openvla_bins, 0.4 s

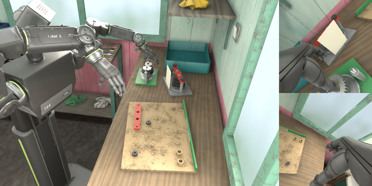R -102 -21 840, -1 82 57, 89 27 -37, 81, tips 13 -10 103, 18 89 104, 3 90 105, -11 90 102, -24 88 86. L 75 -201 1571, -1 82 58, -99 -8 11, 73, tips 13 4 105, 20 -82 106, 6 -81 106, -9 -34 52, -18 -33 47. Base. Camera 883, 0 -82 -57

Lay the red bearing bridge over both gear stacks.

128 128 128 128 128 128 255 128 128 128 128 128 128 128 128 128 128 128 128 128 128 128 156 159 94 129 126 126 231 128 128 128 128 128 128 128 128 128 128 128 130 129 128 129 128 128 128
